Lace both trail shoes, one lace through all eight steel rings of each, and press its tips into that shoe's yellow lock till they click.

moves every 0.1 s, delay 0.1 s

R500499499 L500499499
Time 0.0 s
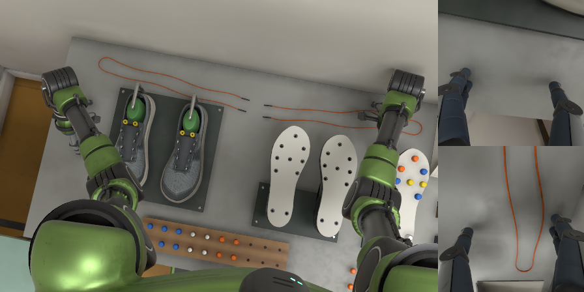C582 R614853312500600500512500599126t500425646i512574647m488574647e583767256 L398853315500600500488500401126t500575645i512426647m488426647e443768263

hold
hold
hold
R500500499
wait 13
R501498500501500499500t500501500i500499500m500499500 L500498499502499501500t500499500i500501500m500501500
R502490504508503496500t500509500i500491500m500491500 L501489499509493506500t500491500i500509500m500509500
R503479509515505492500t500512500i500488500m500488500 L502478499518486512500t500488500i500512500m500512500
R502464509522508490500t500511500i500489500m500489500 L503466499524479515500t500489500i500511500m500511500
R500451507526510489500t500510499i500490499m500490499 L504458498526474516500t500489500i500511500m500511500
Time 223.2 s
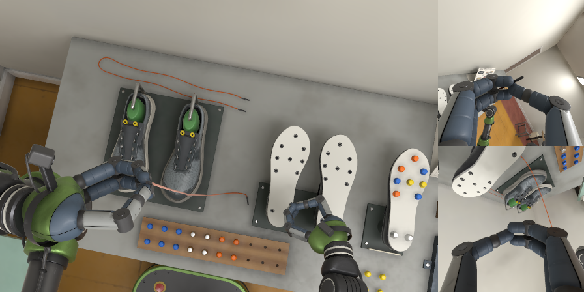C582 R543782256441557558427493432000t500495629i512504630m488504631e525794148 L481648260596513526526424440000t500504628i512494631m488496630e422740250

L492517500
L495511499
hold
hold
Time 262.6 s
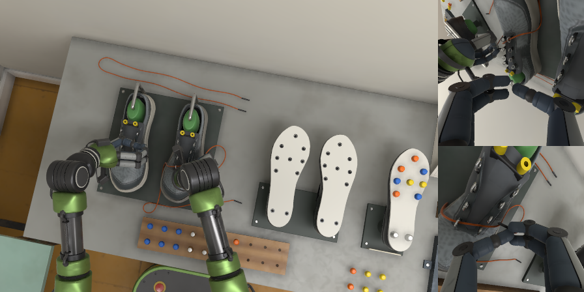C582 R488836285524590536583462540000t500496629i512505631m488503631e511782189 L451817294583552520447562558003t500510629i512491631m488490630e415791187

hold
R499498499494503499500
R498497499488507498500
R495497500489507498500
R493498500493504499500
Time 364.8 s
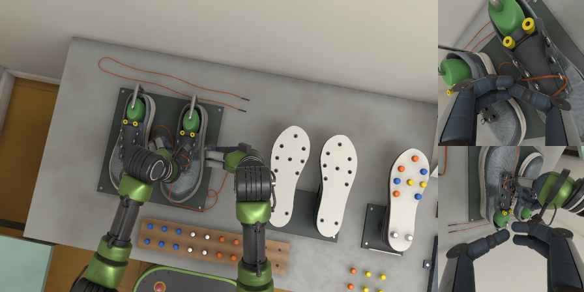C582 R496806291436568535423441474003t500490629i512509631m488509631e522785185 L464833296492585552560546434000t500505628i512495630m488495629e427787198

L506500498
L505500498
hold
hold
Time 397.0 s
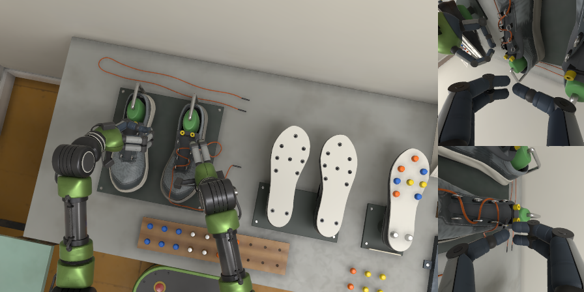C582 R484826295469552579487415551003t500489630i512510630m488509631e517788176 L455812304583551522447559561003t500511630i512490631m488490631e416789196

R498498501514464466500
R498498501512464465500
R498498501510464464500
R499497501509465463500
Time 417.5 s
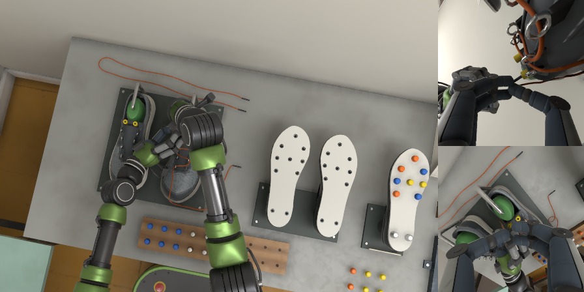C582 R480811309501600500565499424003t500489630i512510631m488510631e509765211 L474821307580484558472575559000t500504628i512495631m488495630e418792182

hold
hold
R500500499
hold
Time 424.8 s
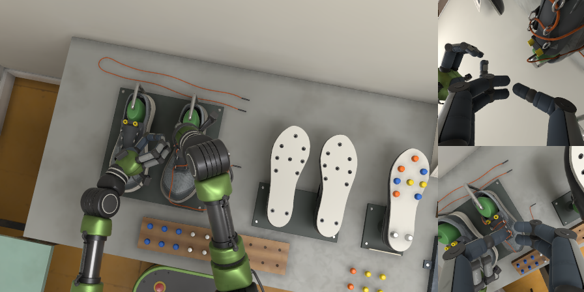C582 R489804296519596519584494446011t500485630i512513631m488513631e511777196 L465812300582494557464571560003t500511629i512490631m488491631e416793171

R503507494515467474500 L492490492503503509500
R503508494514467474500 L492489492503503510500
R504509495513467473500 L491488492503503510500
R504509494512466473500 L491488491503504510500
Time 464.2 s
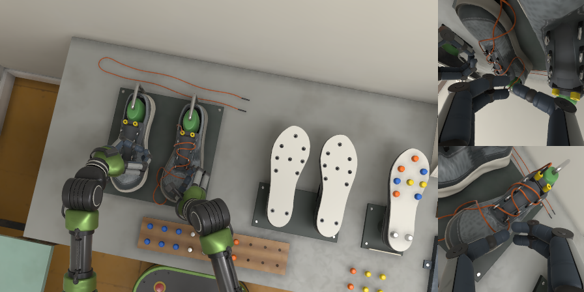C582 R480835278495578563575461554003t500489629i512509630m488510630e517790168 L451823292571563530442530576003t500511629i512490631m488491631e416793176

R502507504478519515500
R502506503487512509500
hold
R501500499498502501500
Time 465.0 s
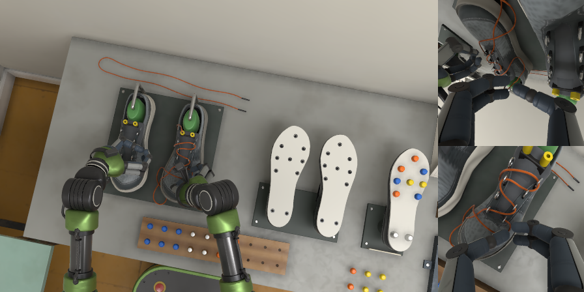C582 R481837279493588547588484544003t500489629i512509630m488510630e517788176 L450823292571563530442530576003t500511629i512490631m488491631e416793176

R500504500498513515500
R499504500498514516500
R499503500497514516500
R499504500498513515500
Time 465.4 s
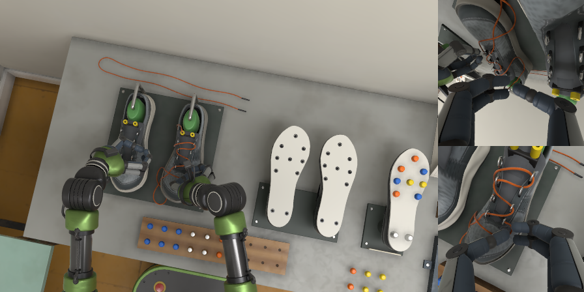C582 R480839279485588545596501529003t500489629i512509630m488510630e519789173 L451823292571563530442530576003t500511629i512490631m488491631e416793176

R499506501498510512500
R499508502499507509500
R499506502
hold
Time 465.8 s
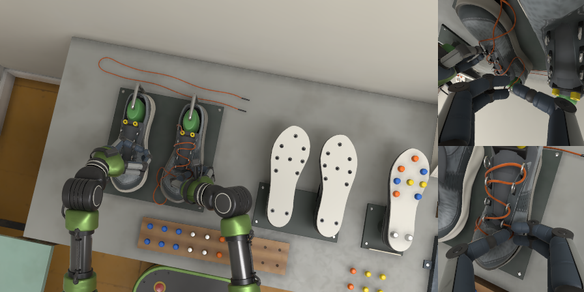C582 R480841280479587545597513520003t500490629i512509630m488510630e520789172 L451823292571563530442530576003t500511629i512490631m488491631e416793176

R500501500
hold
Rt500499501
Rt500503501i500496500m500496500
Rt500504501m500495500
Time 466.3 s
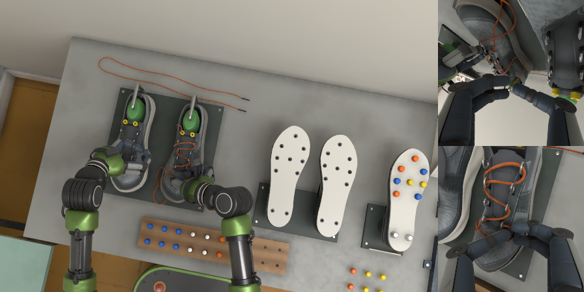C582 R479842280479586545597514520002t500490629i512509630m488509631e520789172 L451823292571563530442530576003t500511629i512490631m488491631e416793176

R500500500i500496500
Rt500504501i500495500m500495500
Rt500504501m500495500
R500501500t500504500i500495500m500495500
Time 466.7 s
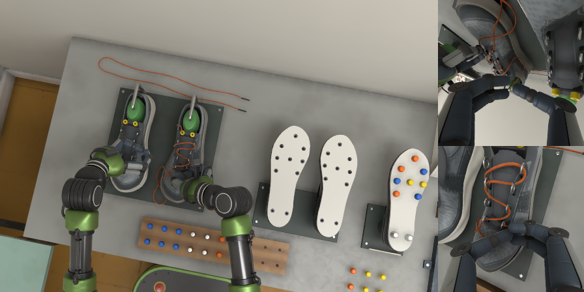C582 R479841280479587545597514520000t500495629i512504631m488504631e520789172 L451823292571563530442530576003t500511629i512490631m488491631e416793176

Rt500501499i500499499m500499499
Rt500503498i500497498m500497498
Rt500505497i500496497m500496497
Ri500496498
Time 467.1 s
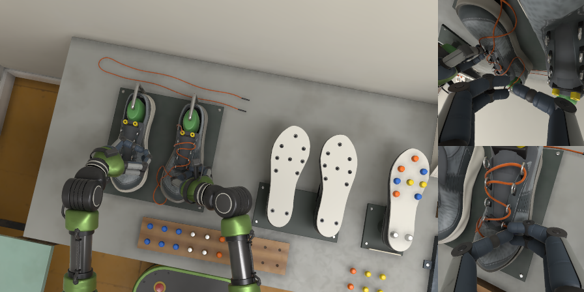C582 R479841280479586545597514520000t500495629i512503630m488503631e520789173 L451823292571563530442530576003t500511629i512490631m488491631e416793176

hold
R502501500499500497500
R504502500499500494500
R505502500498500491500
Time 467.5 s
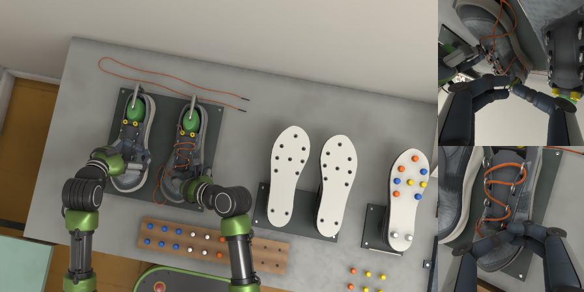C582 R480842280481587545597511519000t500496628i512503630m488503631e519789173 L451823292571563530442530576003t500511629i512490631m488491631e416793176

R505502500498500490500
R505503500498500490500
R505503499498500490500
hold
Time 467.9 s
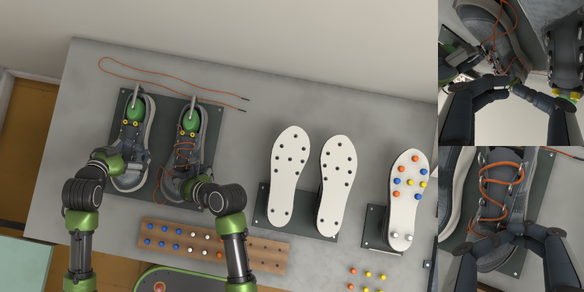C582 R481842280491590543598501519000t500496628i512503630m488503631e518789174 L450823292571563530442530576003t500511629i512490631m488491631e416793176

hold
R502501500
hold
hold
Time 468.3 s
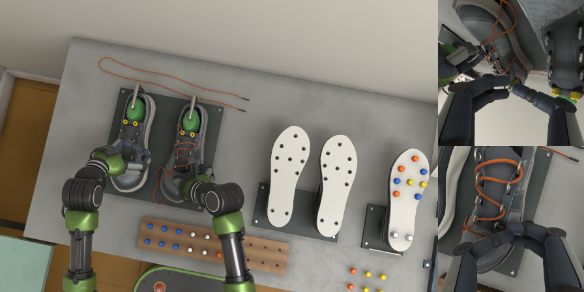C582 R482842280493590543598498519000t500496628i512502630m488503631e518789175 L451823292571563530442530576003t500511629i512490631m488491631e416793176

hold
hold
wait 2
R501500501
R502500502
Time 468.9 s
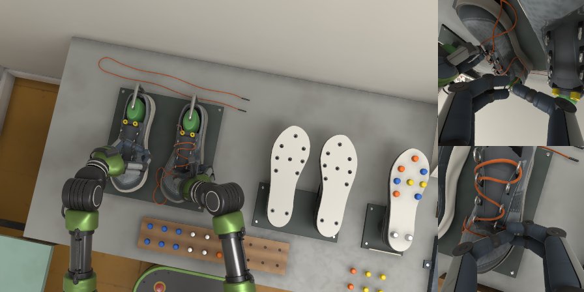C582 R482842280493590543598498519000t500496629i512502630m488503631e518789175 L451823292571563530442530576003t500511629i512490631m488491631e416793176

R502500503
hold
hold
Rt500501499i500499500m500499499
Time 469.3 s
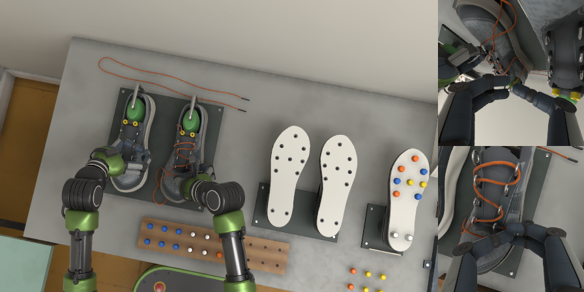C582 R483842281493590543598498519000t500496629i512502629m488503631e518788175 L451823292571563530442530576003t500511629i512490631m488491631e416793176

Rt500497500i500504501m500503499
Rt500494501i500507501m500506500
R500500500t500494501m500506500
Rt500493502
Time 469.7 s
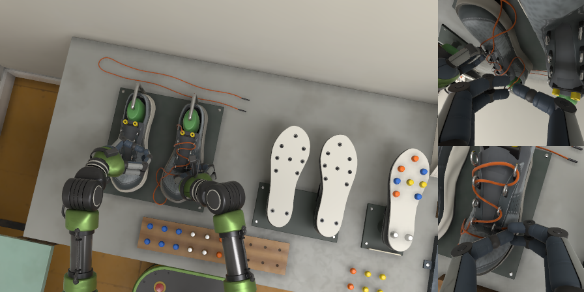C582 R483842281494590543598498519000t500495627i512506630m488506630e518788175 L451823292571563530442530576003t500511629i512490631m488491631e416793176

Rt500493503
Rt500493503
Rt500493504
Rt500493504
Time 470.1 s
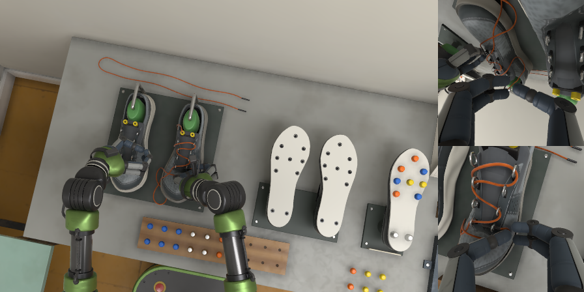C582 R483842281494590543598498519001t500492627i512509630m488509631e518788175 L451823292571563530442530576003t500511629i512490631m488491631e416793176

R499500499t500493504
R499497497
R499493495t500493505
R499490494t500493504
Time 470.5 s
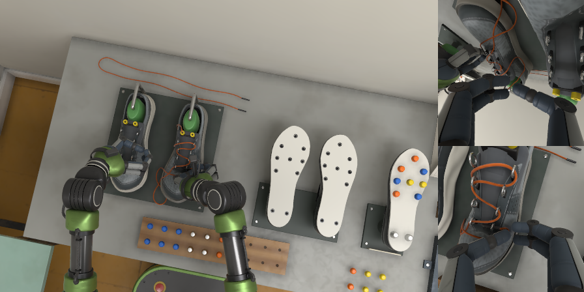C582 R483842281493590543598498519003t500489629i512509630m488510631e518788175 L451823292571563530442530576003t500511629i512490631m488491631e416793176

R499489494
R500491495t500502499
Rt500505498
hold
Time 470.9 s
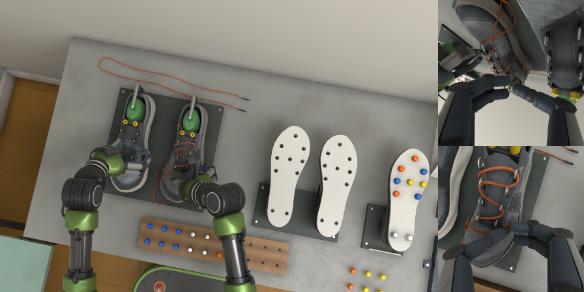C582 R483838279494590543598498519007t500485632i512509630m488510631e518789173 L450823292571563530442530576003t500511629i512490631m488491631e415793176

Rt500503498
hold
R500498499
R501491495501500499500
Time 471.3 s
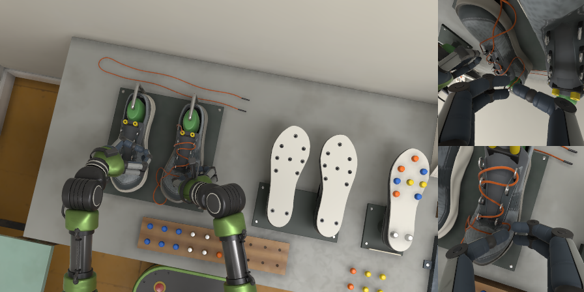C582 R483838279494590542598498519003t500489629i512509630m488510631e518789173 L451823292571563530442530576003t500511629i512490631m488491631e416793176

R501483492502498497500
R500483491510490490500
R497487493518480481500
R496494495524472474500
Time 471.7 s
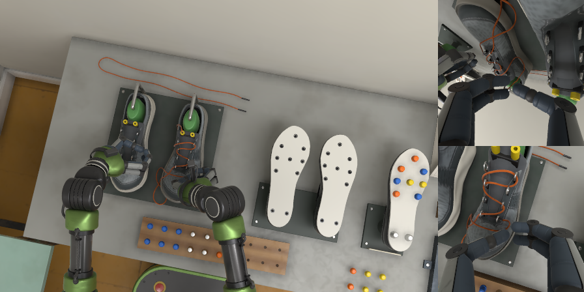C582 R483834277497588548596490525003t500489629i512509630m488510631e518790169 L451823292571563530442530576003t500511629i512490631m488491631e416793176

R495497497525468471500
R496500498524467470500
R496500499522466469500
R497501500520466468500
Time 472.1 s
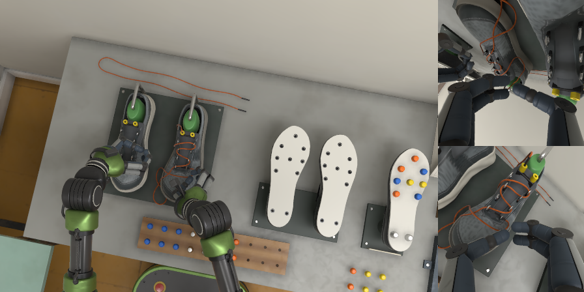C582 R482833277501570571572450548003t500489629i512509630m488510631e518792162 L450823292571563530442530576003t500511629i512490631m488491631e416793176

R496501500519465467500
R497501500517465467500
R497501500515465466500
R497500501513465466500
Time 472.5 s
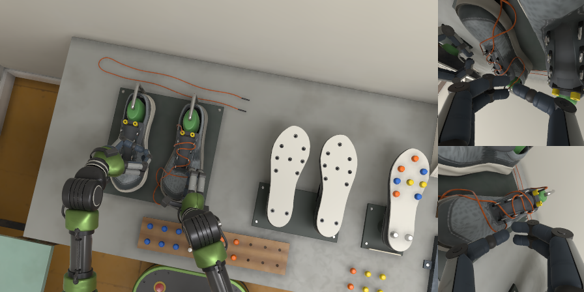C582 R480833278492553584524419553003t500489629i512509630m488510631e518792158 L451823292571563530442530576003t500511629i512490631m488491631e416793176

R497500501512465465500
R497500501510465464500
R497500501508465463500
R496499502506466463500
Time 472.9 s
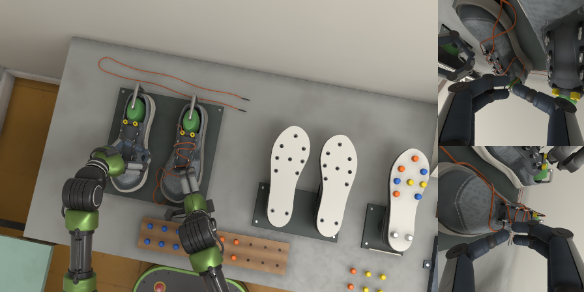C582 R479833278476547585468414539003t500489629i512509630m488510631e518793158 L451823292571563530442530576003t500511629i512490631m488491631e416793176

R496498502505467463500
R497498502504467462500
R497498502502467461500
R496498502500468460500
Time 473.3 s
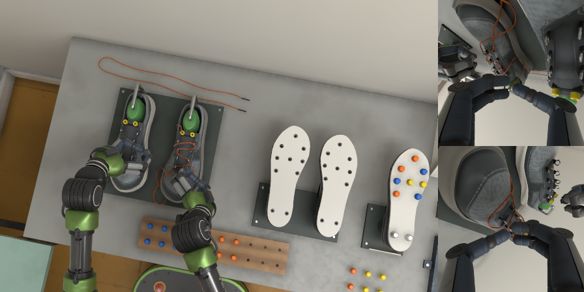C582 R477833279466555576423437511003t500489629i512509630m488510631e517792160 L451823292571563530442530576003t500511629i512490631m488491631e416793176

R495498502499469459500
R495498502498471459500
R495499502497472459500
R495501504496477464500
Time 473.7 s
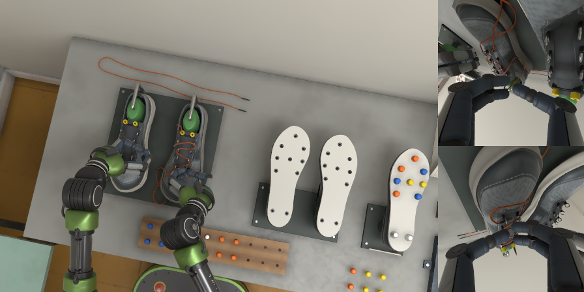C582 R476833280471571564404480479003t500489629i512509630m488510631e513791164 L451823292571563530442530576003t500511629i512490631m488491631e416793176

R496504505496482471500
R497504504497489483500
R499502501499495492500
R500500499
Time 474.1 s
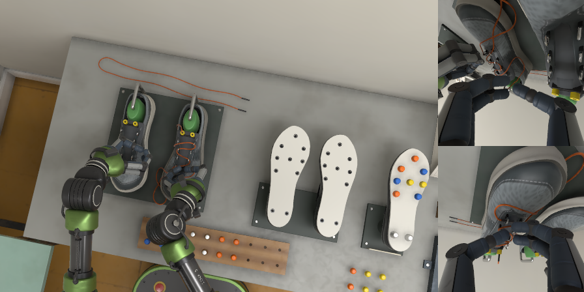C582 R475834282483581556409509460003t500489629i512509630m488510631e510790168 L450823292571563530442530576003t500511629i512490631m488491631e416793176

hold
hold
R502492494
R504486489500502504500
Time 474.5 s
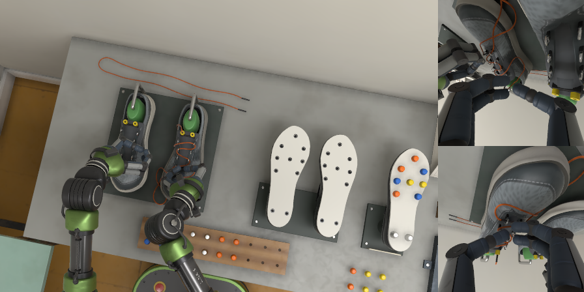C582 R475834281484581556409510459003t500489629i512509630m488510631e510790167 L450823292571563530442530576003t500511629i512490631m488491631e416793176

R505485488501509515500
R506490490502518528500
R507497493503524537500
R506501496502528541500
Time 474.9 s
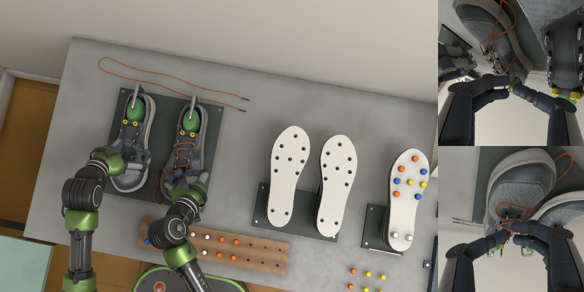C582 R476830278475576560405492471003t500489629i512509630m488510631e514791163 L450823292571563530442530576003t500511629i512490631m488491631e416793176

R505504497500530541500
R504504498498531541500
R504505497497532539500
R504504498495533538500
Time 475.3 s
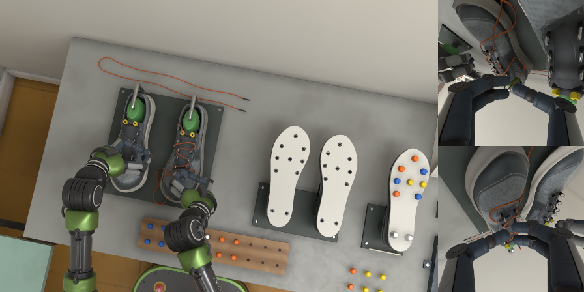C582 R477831278465562570416446504003t500489629i512509630m488510631e517792160 L451823292571563530442530576003t500511629i512490631m488491631e416793176

R504504498494533537500
R504504498492534537500
R503504498490534536500
R503503499489535535500
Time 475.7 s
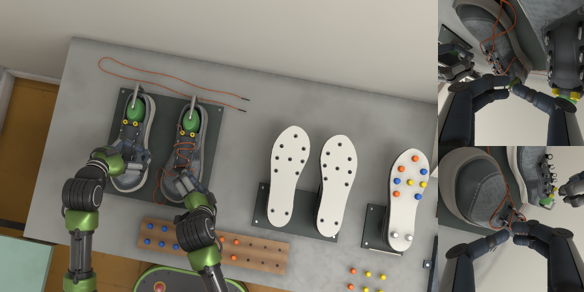C582 R479832277470553579455419537003t500489629i512509630m488510631e518792159 L451823292571563530442530576003t500511629i512490631m488491631e416793176

R503503499487535534500
R503503499485535533500
R503503499483535533500
R503502500481534532500
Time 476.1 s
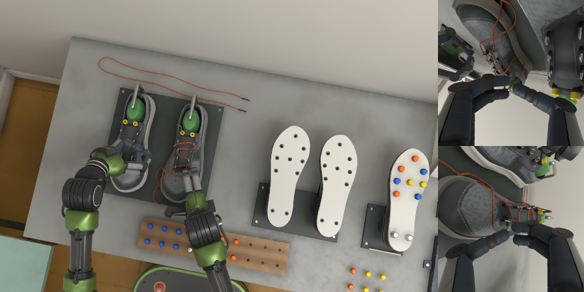C582 R480834278482556581510419558003t500489629i512509630m488510631e518792161 L451823292571563530442530576003t500511629i512490631m488491631e416793176

R503502499479534531500
R504502500477534530500
R504502500475533529500
R504503501474531527500
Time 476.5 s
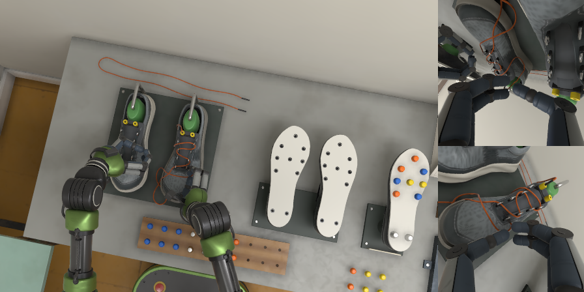C582 R481835278490571570560448561003t500489629i512509630m488510631e518791166 L451823292571563530442530576003t500511629i512490631m488491631e416793176

R503504502476526523500
R502507503480520518500
R501506503487512511500
R500503501494506505500
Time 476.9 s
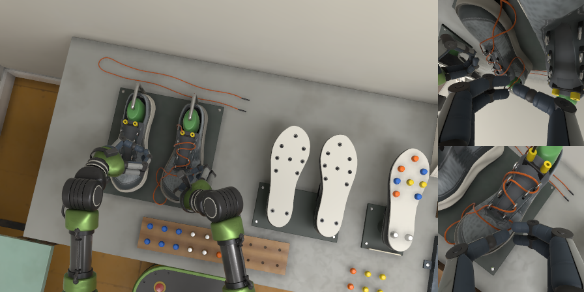C582 R482838278488585551586483548003t500489629i512509630m488510631e518789174 L451823292571563530442530576003t500511629i512490631m488491631e416793176

hold
hold
hold
R501501501504498506500
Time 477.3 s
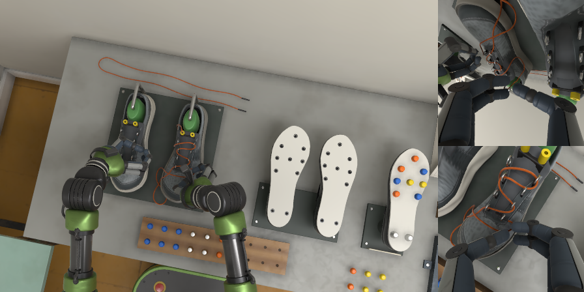C582 R482838278488587548588487546003t500489629i512509630m488510631e518789174 L451823292571563530442530576003t500511629i512490631m488491631e416793176

R502502502508496512500
R503503502511494517500
R503503502512494517500
R501505504509496513500
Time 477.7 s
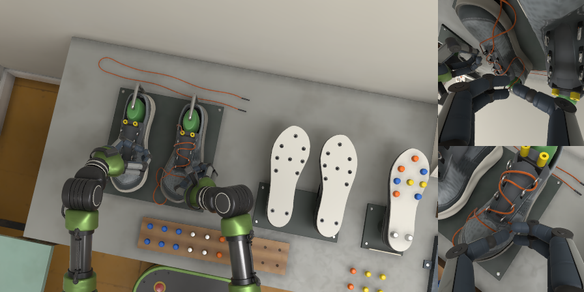C582 R482839279474580554587495550003t500489629i512509630m488510631e521790171 L451823292571563530442530576003t500511629i512490631m488491631e416793176

R500507505506497509500
R499505505
hold
R499500500
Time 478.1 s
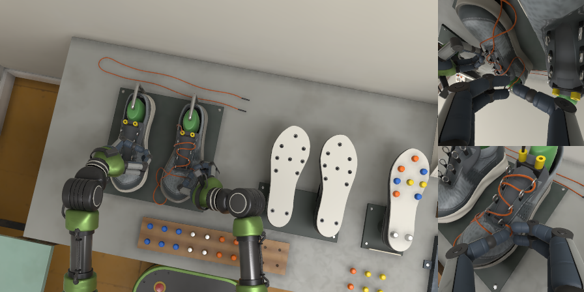C582 R482841281464573558585500552003t500489629i512509630m488510631e522789172 L451823292571563530442530576003t500511629i512490631m488491631e416793176

hold
Rt500504500i500496500m500496500
Ri500495500m500495500
Rt500505500m500495500
Rt500501499i500499499m500499499
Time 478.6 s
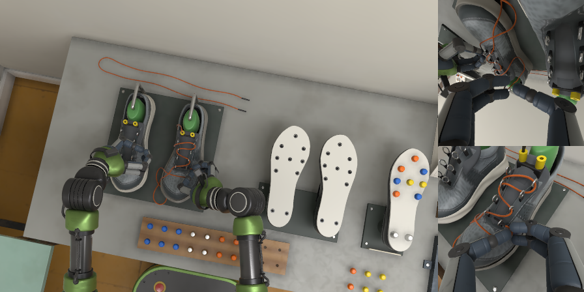C582 R481841281464573558585500552000t500493629i512505631m488506631e522789172 L451823292571563530442530576003t500511629i512490631m488491631e416793176

Rt500503498i500498498m500497498
Rt500504498i500497498m500497498
Ri500497499
hold
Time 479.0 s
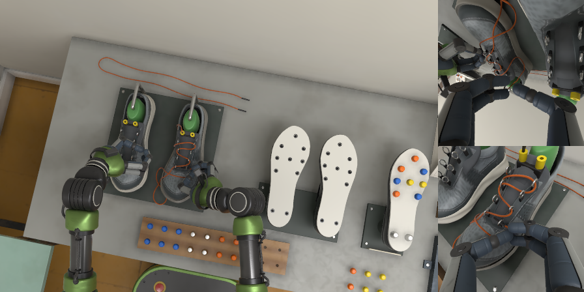C582 R481841281464573558585500552000t500495628i512504629m488504630e522789172 L451823292571563530442530576003t500511629i512490631m488491631e416793176

hold
hold
R500500499
R501501499
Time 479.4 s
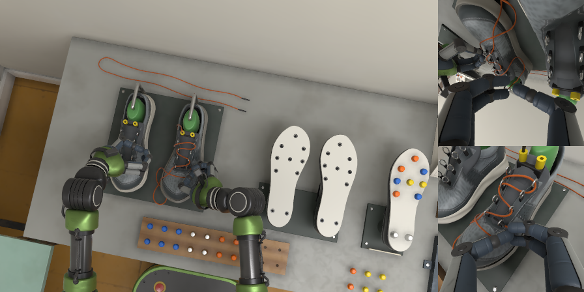C582 R481841281464573558585500552000t500495628i512504630m488504630e522789172 L451823292571563530442530576003t500511629i512490631m488491631e416793176

R502502499
R502503499
R502503498
R502503498
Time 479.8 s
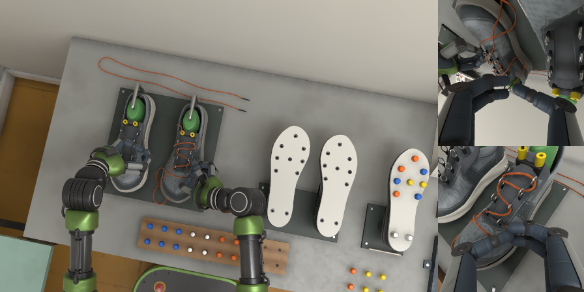C582 R482842281464572558585500552000t500495628i512504630m488504630e522789172 L451823292571563530442530576003t500511629i512490631m488491631e416793176

hold
hold
hold
hold
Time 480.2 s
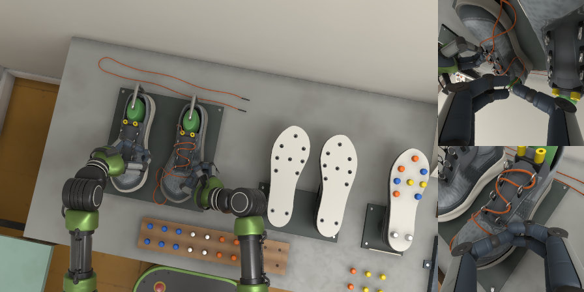C582 R482842281464573558585500552000t500495628i512504630m488504630e522789172 L451823292571563530442530576003t500511629i512490631m488491631e416793176

R500499500
R499499501
hold
hold
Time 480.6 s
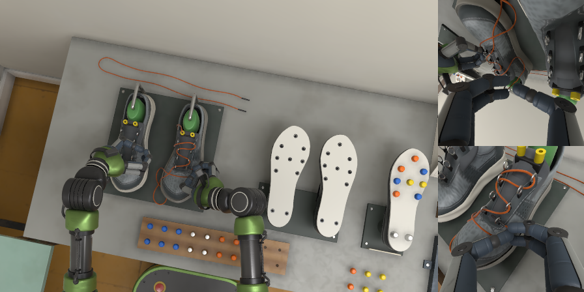C582 R482842281464573558585500552000t500496628i512504630m488504630e522789172 L451823292571563530442530576003t500511629i512490631m488491631e416793176

hold
Rt500500499i500499500m500499500
Rt500496501i500503501m500503501
Rt500494502i500505501m500505501
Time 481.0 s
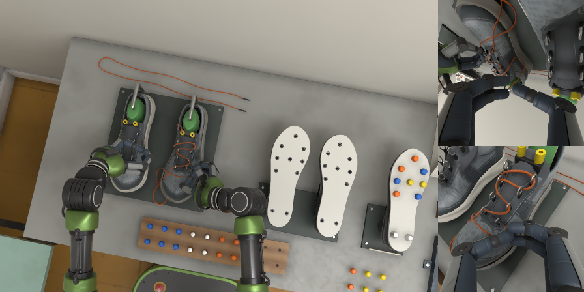C582 R482842281464573558585500552000t500495628i512504630m488505630e522789173 L451823292571563530442530576003t500511629i512490631m488491631e416793176

Rt500494502
Rt500494502
Rt500494503i500502500
Rt500494503m500501500
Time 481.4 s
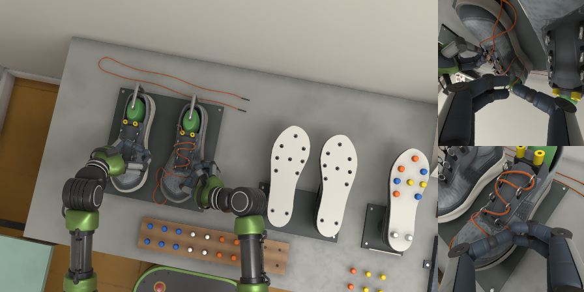C582 R482842282464572559585500552000t500492628i512509631m488509631e522789173 L451823292571563530442530576003t500511629i512490631m488491631e416793176

Rt500494503
Rt500493504
hold
R499499497t500493504
